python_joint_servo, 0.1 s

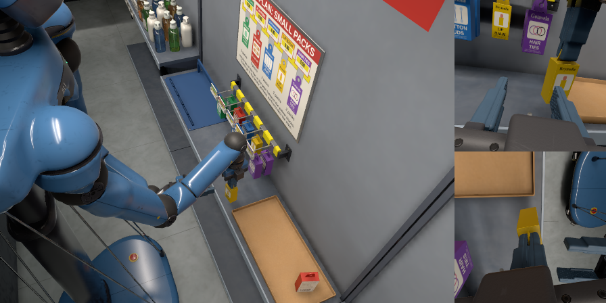R joints -24 21 85 0 -106 104, 519 -23 928, 0 -1 -100, -98 -18 0, 2. L joints -46 -14 76 61 47 -51, 452 39 883, 99 -10 0, -10 -99 0, 59. Torso joints 760. Base. Camera 177 -697 1988, 28 59 -76, 93 -38 4
right.servo_j([-0.418, 0.369, 1.484, -0.009, -1.857, 1.807])
right.gripper.move(0.002)
left.servo_j([-0.798, -0.240, 1.333, 1.069, 0.819, -0.892])
left.gripper.move(0.059)
torso.move(0.760)
base.move(0.000, 0.000, 0.000)

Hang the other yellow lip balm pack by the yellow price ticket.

right.servo_j([-0.490, 0.399, 1.444, -0.004, -1.839, 2.037])
right.gripper.move(0.000)
left.servo_j([-0.794, -0.240, 1.334, 1.066, 0.814, -0.890])
